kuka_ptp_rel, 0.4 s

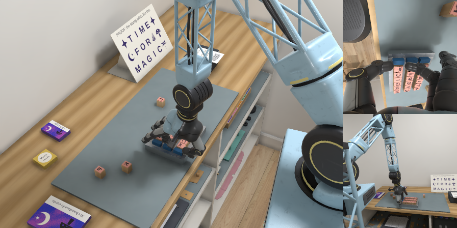R joints 25 43 -2 137 -4 -11 -15, 479 -221 55, 17 -10 -98, 97 -13 19, 26, tips 0 -27 158, 30 105 171, 0 22 160, -30 106 171. Torso joints 663. Base. Camera 199 599 996, 26 -69 -67, -94 -35 0

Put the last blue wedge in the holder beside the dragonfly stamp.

PTP_REL {A1 7.08, A2 -7.23, A3 3.55, A4 -4.11, A5 -2.94, A6 14.93, A7 -1.49}
GRIP(45.0)
SET_thumb({thumb_x 0.0, thumb_y -8.1, thumb_z 0.0})
SET_index({index_x 0.0, index_y 14.2, index_z -10.0})
SET_middle({middle_x 0.0, middle_y 10.5, middle_z 0.2})
SET_ring({ring_x 0.0, ring_y 14.6, ring_z -10.7})
